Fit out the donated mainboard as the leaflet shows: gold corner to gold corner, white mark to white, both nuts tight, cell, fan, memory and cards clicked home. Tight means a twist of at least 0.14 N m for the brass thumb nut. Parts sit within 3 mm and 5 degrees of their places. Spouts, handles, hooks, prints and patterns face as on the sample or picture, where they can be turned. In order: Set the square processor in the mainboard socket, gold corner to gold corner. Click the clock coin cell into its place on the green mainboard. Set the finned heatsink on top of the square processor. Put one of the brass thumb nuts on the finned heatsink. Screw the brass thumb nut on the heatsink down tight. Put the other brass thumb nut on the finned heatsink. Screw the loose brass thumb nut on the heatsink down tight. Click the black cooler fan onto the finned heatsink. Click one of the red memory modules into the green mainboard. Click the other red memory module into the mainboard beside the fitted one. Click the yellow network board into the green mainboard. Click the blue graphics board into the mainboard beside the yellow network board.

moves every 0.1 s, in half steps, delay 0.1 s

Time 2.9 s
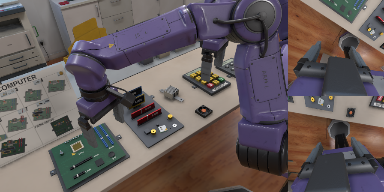C538 R550602408500600500562500578094e612546463 L465609355500600500562500578094e548540359

B500500427
R506498498 B500500425
B500500426
B500500430
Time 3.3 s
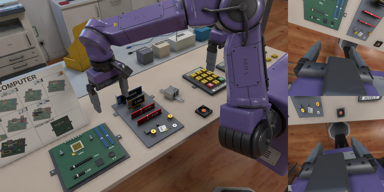C538 R561602420500600500577500563094e632546461 L466609387500600500577500563094e547540372

B500500437
B500500447
B500500460
L499500496 B500500475
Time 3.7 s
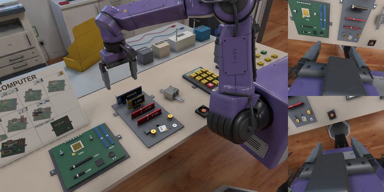C538 R571602429500600500587500549094e649546455 L472609412500600500587500549094e549540384

R498500499
L496502495
hold
R498500499
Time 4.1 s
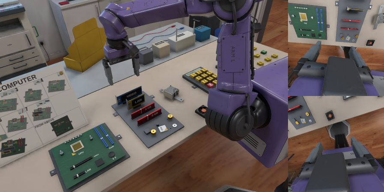C538 R572602430500600500589500546094e653546453 L473609416500600500589500546094e550540387

L502498499
hold
hold
hold
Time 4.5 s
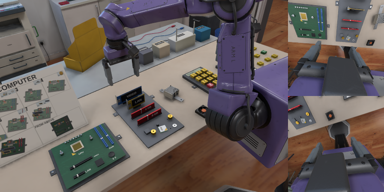C538 R572602429500600500589500546094e653546453 L473609415500600500589500546094e550540386

R502500501 L502504499
R507500508500502500500 L506510500
R520500525500506500500 L517528501500502500500
R532500547500510500500 L528550502500504500500
R552500570500514500500 L543576504500506500500e518500497
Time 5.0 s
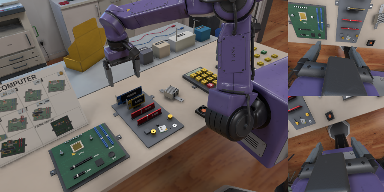C538 R572602430500600500589500546094e654546454 L473610415500600500589500546094e551540387

R565500589500516500500 L554596505500508500500e513494486
R573500602500520500500 L562610505500510500500e505490480
R577500607500522500500 L563614503500510500462e492490479
R577500609502522499500 L564616504500510500500e491496492
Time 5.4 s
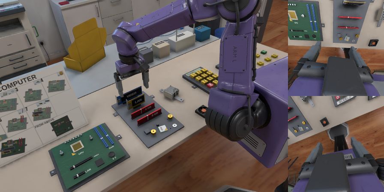C538 R583602445499600500593501537094e666550457 L482626416500600500591500542094e553540385

R579500608501522498500 L564616504500510500500e481500499
R579500608501522498500 L566616504500510500500e476502509
R579498608501522498500 L566616504500510500500e470508519
R577498607502520499500 L564616504500508500500e470516532
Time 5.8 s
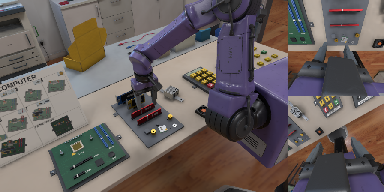C538 R596602463500600500597500524094e680555459 L493646417500600500593500537056e550539385

R574500604502520499500 L559612504502508499500e468522541
R566500591500518500500 L549598503502506499500e466524539
R553500576499516498500 L538578502500506500500
R535498550501510498500 L523552502
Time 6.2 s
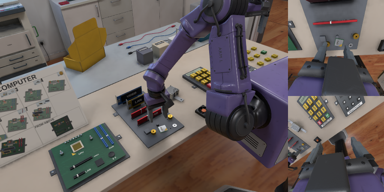C538 R609602481499600500599501512094e689560458 L503665417500600500595500532056e545543391

R519498528 L511530501
hold
L500504500502500499500
L500500500
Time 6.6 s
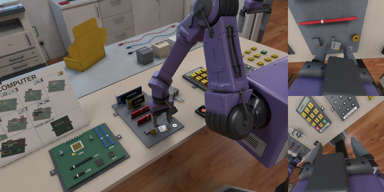C538 R614602487500600500600500508094e691561458 L506672418500600499595500531056e542545395

hold
hold
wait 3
L500500500500496500497
L502500499500490500496
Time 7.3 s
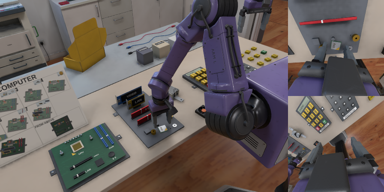C538 R614602487500600500600500508094e691561458 L506673418500600500595500531056e541545394

L502500499500476500500
L501502498500464500497
L501502498500456500500
L503502497500454500497
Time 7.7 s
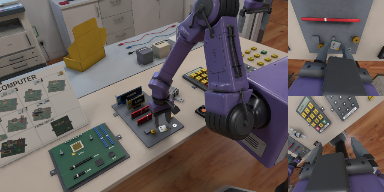C538 R614602487500600500600500508094e691561458 L506673418500600500591500541049e543545395

L504500499500454500500e507502504
L504500499500452500500
L502500499500452500500e501500502
L501502498500452500500e498500499
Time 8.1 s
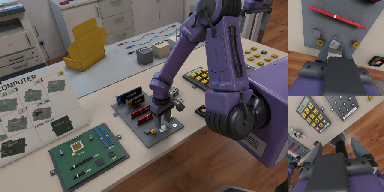C538 R614602487500600500600500508094e691560458 L507673417500600500576500565046e544546396

L501502498500454500500
L504502499500452500500e498500499
L504500499500452500500
L504500499500452500500e499498498
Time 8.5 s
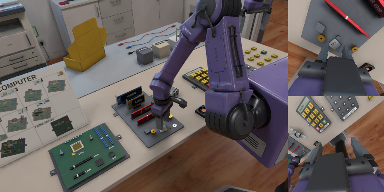C538 R614602487500600500600500508094e691561458 L507673417500600500552500586046e544546396

L504502499500452500500e495498497
L504502499500454500500
R500500500 L504502499500454500500
L503502497500452500500e502502501
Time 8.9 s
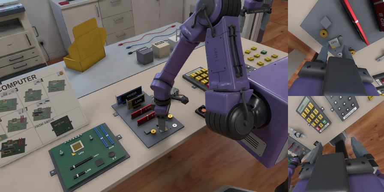C538 R614602487500600500600500508094e691560458 L508673417500600500525500597046e544546396

L503500497500452500500
L501500498500452500500e498500499
L502500499500454500500e495498497
L502502499500454500500
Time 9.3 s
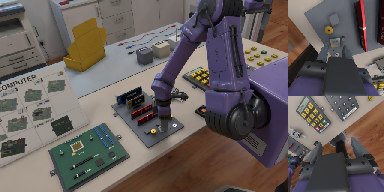C538 R614602487500600500600500508094e691560458 L508674416500600500497500600046e545546396

L502508499500458500500
L502514499500464500500
L502522499500476500500
L502526499
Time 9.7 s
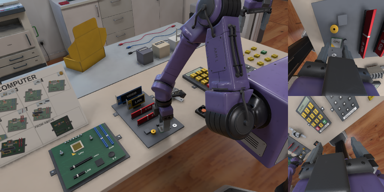C538 R614602487500600500600500508094e691560458 L509675416500600500473500596046e545546397

L499522498
L499514498
hold
L500502500
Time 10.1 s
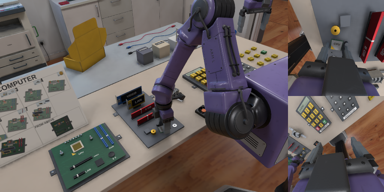C538 R614602487500600500600500508094e691560458 L509679416500600500470500595046e542548399

hold
L500500500500500500497
L500500500500500500496
L500500500500500500497
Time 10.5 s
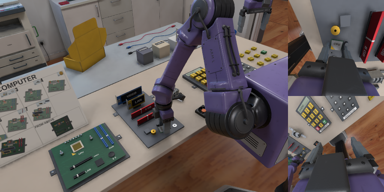C538 R614602487500600500600500508094e691560458 L509679416500600500470500595042e542548399

hold
L500500500500500500497
hold
L500500500500500500497
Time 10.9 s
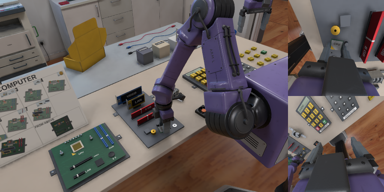C538 R614602487500600500600500508094e691560458 L509679416500600500470500595037e542548399

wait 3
L500498500
L500494500
L498480499
L491468496500504500500
L471456492500510500500
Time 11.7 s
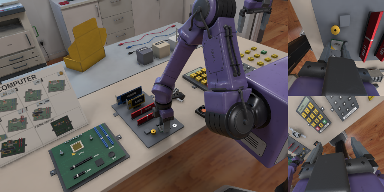C538 R614602487500600500600500508094e691560458 L508677416500600500470500595037e543548399

L449454488500520500500
L422464481500530500500
L402476476500540500500
L386488473500546500500
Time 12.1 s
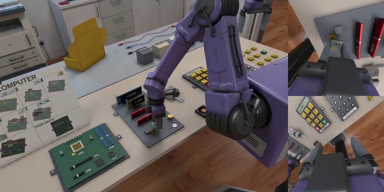C538 R614602487500600500600500508094e691560458 L499670414500600500482500598037e542545395

L381492470500548500500
L378494469500548500500
L380492468501548502500
L378492469499548502500
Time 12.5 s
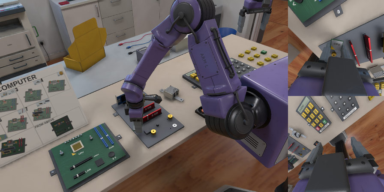C538 R614602487500600500600500508094e691560458 L479668409501600501511499599037e527546390

L379494471499548502500
L379494471499548502500
L379494471501548502500
L379492471501548502500
